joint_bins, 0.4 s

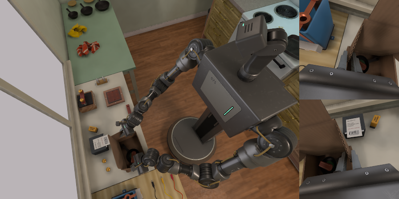R joints 25 13 -32 90 -11 -70 -136, 645 -163 163, 64 1 -77, 2 -100 0, 15. L joints 32 7 -45 82 -6 -70 -133, 652 69 162, 64 -5 -77, -8 -100 0, 13. Torso joints 919. Base. Camera 533 172 1220, -15 -42 -90, -90 42 -4

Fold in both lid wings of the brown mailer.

138 129 100 124 157 117 141 32 136 124 108 121 150 118 141 30 128 128 128 128
